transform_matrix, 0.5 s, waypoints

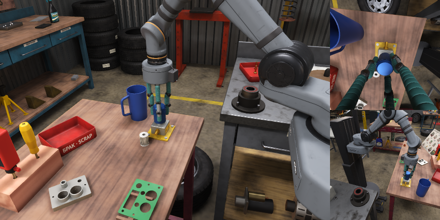R 567 -183 87, 0 0 -100, -67 -74 0, 43. Base. Camera 279 552 582, 29 -80 -52, -95 -32 -3
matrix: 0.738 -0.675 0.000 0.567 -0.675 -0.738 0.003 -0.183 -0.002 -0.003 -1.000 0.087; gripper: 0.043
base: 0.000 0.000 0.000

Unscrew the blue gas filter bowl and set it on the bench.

matrix: 0.647 -0.763 0.005 0.564 -0.763 -0.647 0.003 -0.177 0.001 -0.005 -1.000 0.147; gripper: 0.038
